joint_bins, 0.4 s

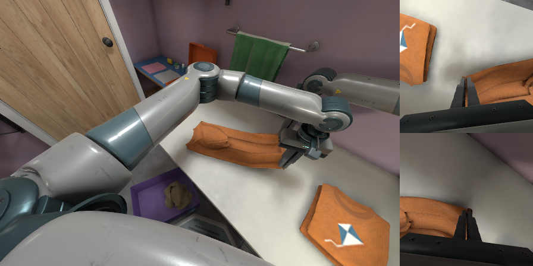R joints 96 39 -102 99 -87 82 63, 626 -222 86, 0 -1 -100, -6 -100 1, 4. L joints 89 -10 -92 90 89 -86 97, 462 -216 85, 0 -3 -100, 6 100 -3, 6. Torso joints 629. Base. Head 18 50. Camera 130 21 569, 61 20 -77, 31 -95 0

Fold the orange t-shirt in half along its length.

138 116 133 124 138 141 136 8 137 144 140 147 137 123 133 11 128 128 128 128 128 128
